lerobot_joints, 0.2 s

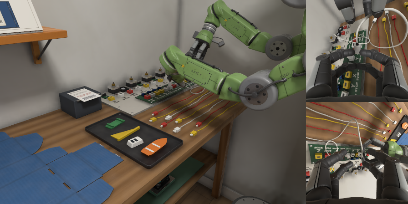R joints -1 -17 79 58 86 -139 -41, 508 -62 154, 11 51 -85, -35 82 45, 49, tips 18 -31 147, 18 33 147, -18 21 147, -18 -18 147. L joints -1 -28 65 66 76 -87 19, 537 2 89, 39 -74 -54, -88 -13 -47, 9, tips 19 12 131, 18 -12 132, -18 -5 130, -18 6 130. Torso joints 651. Base. Camera -28 831 416, 60 -69 -41, -75 -66 1
{"right_j1.pos": -1.0, "right_j2.pos": -17.3, "right_j3.pos": 79.0, "right_j4.pos": 58.0, "right_j5.pos": 85.7, "right_j6.pos": -138.8, "right_j7.pos": -41.1, "right_grip.pos": 39, "right_thumb_x.pos": 18.4, "right_thumb_y.pos": -31.2, "right_thumb_z.pos": 146.8, "right_index_x.pos": 18.4, "right_index_y.pos": 33.4, "right_index_z.pos": 146.6, "right_middle_x.pos": -18.4, "right_middle_y.pos": 21.5, "right_middle_z.pos": 147.1, "right_ring_x.pos": -18.4, "right_ring_y.pos": -18.0, "right_ring_z.pos": 146.6, "left_j1.pos": -1.4, "left_j2.pos": -28.0, "left_j3.pos": 64.7, "left_j4.pos": 65.6, "left_j5.pos": 75.5, "left_j6.pos": -87.0, "left_j7.pos": 18.8, "left_grip.pos": 7, "left_thumb_x.pos": 18.9, "left_thumb_y.pos": 12.4, "left_thumb_z.pos": 130.9, "left_index_x.pos": 18.4, "left_index_y.pos": -12.4, "left_index_z.pos": 132.1, "left_middle_x.pos": -18.4, "left_middle_y.pos": -5.4, "left_middle_z.pos": 130.0, "left_ring_x.pos": -18.4, "left_ring_y.pos": 6.0, "left_ring_z.pos": 130.2, "t1.pos": 651.4, "forward.pos": 0.0, "left.pos": 0.0, "turn_left.pos": 0.0}

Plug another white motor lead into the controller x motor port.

{"right_j1.pos": -1.2, "right_j2.pos": -17.4, "right_j3.pos": 78.4, "right_j4.pos": 58.5, "right_j5.pos": 85.0, "right_j6.pos": -138.1, "right_j7.pos": -41.6, "right_grip.pos": 39, "right_thumb_x.pos": 18.4, "right_thumb_y.pos": -31.1, "right_thumb_z.pos": 146.8, "right_index_x.pos": 18.4, "right_index_y.pos": 33.0, "right_index_z.pos": 146.6, "right_middle_x.pos": -18.4, "right_middle_y.pos": 21.2, "right_middle_z.pos": 147.0, "right_ring_x.pos": -18.4, "right_ring_y.pos": -18.3, "right_ring_z.pos": 146.7, "left_j1.pos": -2.4, "left_j2.pos": -26.8, "left_j3.pos": 61.5, "left_j4.pos": 64.9, "left_j5.pos": 78.6, "left_j6.pos": -82.2, "left_j7.pos": 14.0, "left_grip.pos": 0, "left_thumb_x.pos": 18.8, "left_thumb_y.pos": 4.2, "left_thumb_z.pos": 126.2, "left_index_x.pos": 18.4, "left_index_y.pos": 1.7, "left_index_z.pos": 123.1, "left_middle_x.pos": -18.4, "left_middle_y.pos": 5.4, "left_middle_z.pos": 123.6, "left_ring_x.pos": -18.4, "left_ring_y.pos": -4.9, "left_ring_z.pos": 123.8, "t1.pos": 651.4, "forward.pos": 0.1, "left.pos": 0.1, "turn_left.pos": 0.0}
